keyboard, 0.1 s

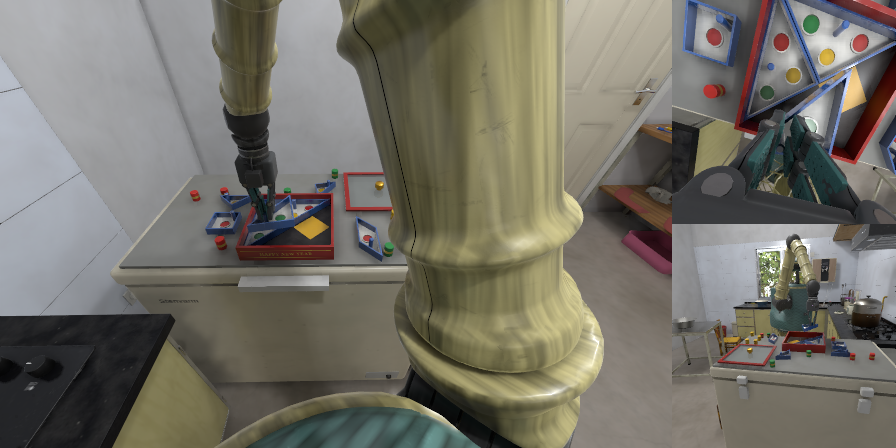R -180 391 527, -1 100 0, 100 1 4, 11. Base. Head -43 40. Camera 1386, 0 64 77, 100 0 0

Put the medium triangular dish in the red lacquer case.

> d22 f4 s2 e3 x11
